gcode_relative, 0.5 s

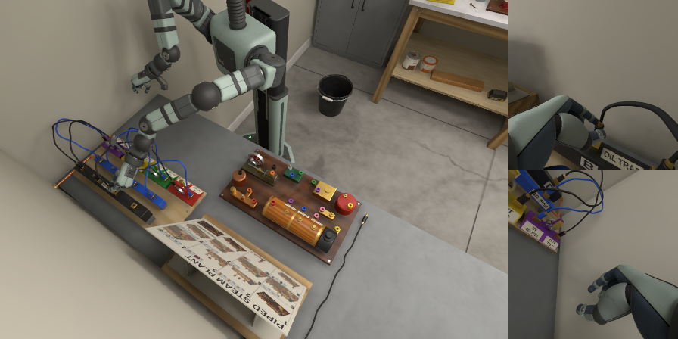R 464 -218 157, 14 -33 -93, 89 -37 26, 14, tips 12 21 105, 13 58 105, 6 36 62, -8 34 56. L 771 159 163, 74 -38 -56, -46 -89 0, 2, tips 11 -30 104, 13 -51 106, 6 -38 52, -8 -37 46. Base. Camera 620 849 994, -29 -43 -86, -78 63 -5

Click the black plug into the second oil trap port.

T2 G91 G1 X-1.6 Y-0.3 Z-8.5 A0.0 B0.0 C0.0 S0.0
T2 M100 (thumb) 1.5 -0.9 -0.8
